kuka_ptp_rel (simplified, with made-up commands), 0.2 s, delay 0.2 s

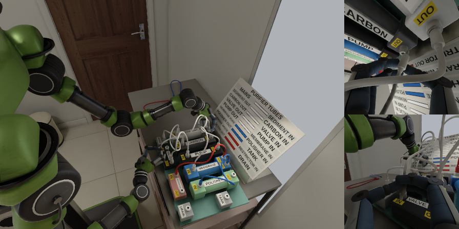R joints -27 -23 103 114 -44 -36, 440 39 965, 87 44 24, 44 -90 5, 0, tips 0 -7 125, 12 -2 125, -12 13 131. L joints -12 30 84 0 -65 -129, 726 19 975, 19 -55 -81, 90 43 -8, 1, tips 0 11 130, 12 -11 131, -12 -3 130. Torso joints 628. Base. Camera 250 -514 1757, 30 65 -70, 91 -41 1

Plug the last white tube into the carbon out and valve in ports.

L: GRIP(0.0)
L: SET_thumb({thumb_x 0.0, thumb_y -8.9, thumb_z -6.7})
L: SET_index({index_x 0.0, index_y 7.7, index_z -4.5})
L: SET_middle({middle_x 0.0, middle_y 7.5, middle_z -4.8})
